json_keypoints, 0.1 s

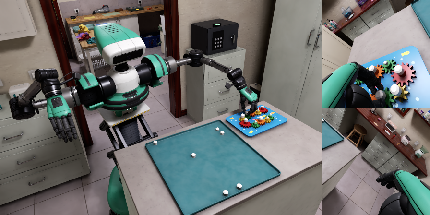R 359 -381 1148, 0 -1 -100, 100 -8 0, 96, tips 15 -12 123, 21 106 124, 4 106 125, -13 107 122, -28 104 102. L 518 511 930, 0 1 -100, -98 -20 0, 13, tips 16 -30 125, 25 -58 126, 7 -59 125, -10 -41 58, -22 -41 52. Base. Camera 1177 -467 1665, -72 45 -52, 57 82 -7
{"right": {"points": [359.5, -380.1, 1268.1, 301.3, -375.9, 1148.3, 416.9, -385.6, 1147.9], "thumb": [14.9, -12.0, 123.1], "index": [21.1, 105.7, 124.2], "middle": [3.9, 106.3, 125.3], "ring": [-12.5, 106.7, 121.6], "little": [-28.1, 104.4, 102.2]}, "left": {"points": [518.1, 509.9, 1049.6, 502.3, 507.2, 929.6, 534.6, 514.0, 929.7], "thumb": [15.6, -30.4, 124.7], "index": [24.5, -58.2, 125.7], "middle": [6.6, -58.5, 124.9], "ring": [-10.4, -41.4, 57.6], "little": [-21.8, -41.0, 52.1]}, "base": [0.0, 0.0, 0.000]}

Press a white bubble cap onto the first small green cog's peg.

{"right": {"points": [359.6, -380.1, 1268.1, 301.4, -375.9, 1148.3, 417.0, -385.6, 1147.9]}, "left": {"points": [518.0, 509.9, 1048.4, 508.6, 508.6, 928.4, 528.2, 512.7, 928.5], "thumb": [16.9, -39.5, 122.6], "index": [23.2, -52.5, 123.8], "middle": [6.4, -56.2, 124.2], "ring": [-10.5, -41.6, 57.4], "little": [-21.2, -41.1, 52.7]}, "base": [0.0, -0.1, 0.000]}
